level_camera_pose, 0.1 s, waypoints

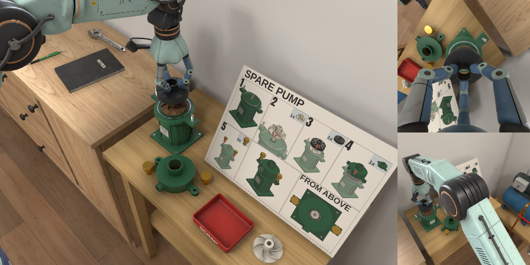R -81 627 726, 0 100 -1, 49 1 87, 27, tips 0 -21 146, 19 11 146, -18 11 146. Camera 1625, -1 75 66, 100 2 0
R480657432500600499549501587027t500500500i500500500m500500500

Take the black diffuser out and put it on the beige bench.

R472657427500600499549501587012t500519490i476486485m523486485
